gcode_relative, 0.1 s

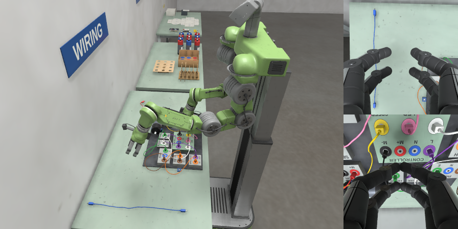R 340 -48 941, 31 0 -95, 0 100 0, 0, tips 18 -7 145, 18 6 146, -18 6 144, -18 -8 146. L 568 336 1087, 41 0 -91, 0 -100 0, 30, tips 18 23 147, 18 -23 147, -18 -23 147, -18 23 146. Base. Camera 304 1171 1925, 7 -80 -59, -100 -8 0

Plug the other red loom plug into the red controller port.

T1 G91 G1 X0.5 Y0.2 Z-0.2 A0.0 B0.0 C0.0 S6.2
T1 M100 (thumb) 0.0 1.0 0.0
T1 M100 (middle) 0.0 -1.6 -0.2
T1 M100 (ring) 0.0 2.4 0.0
T2 G91 G1 X0.6 Y0.2 Z-0.3 A0.0 B0.0 C0.0 S29.8
M100 (base) 0.6 -0.5 0.0
